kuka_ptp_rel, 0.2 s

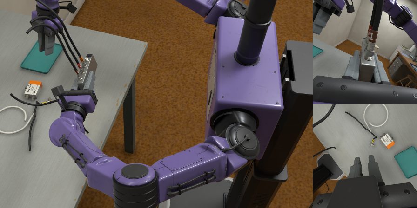R joints 111 21 67 55 -29 -90 -2, 665 -125 1079, 13 25 -96, 85 -53 -3, 18. L joints 112 42 51 101 54 -57 84, 500 2 1108, -4 -100 0, -97 4 26, 24. Torso joints 764. Camera 231 833 2049, 4 -63 -78, -99 -11 4

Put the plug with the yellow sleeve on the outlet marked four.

R: PTP_REL {A1 -2.02, A2 3.33, A3 -4.51, A4 8.57, A5 -11.90, A6 17.85, A7 8.33}
L: PTP_REL {A1 -0.02, A2 0.07, A3 -0.02, A4 0.04, A5 -0.01, A6 -0.04, A7 -0.04}
L: GRIP(0.4)
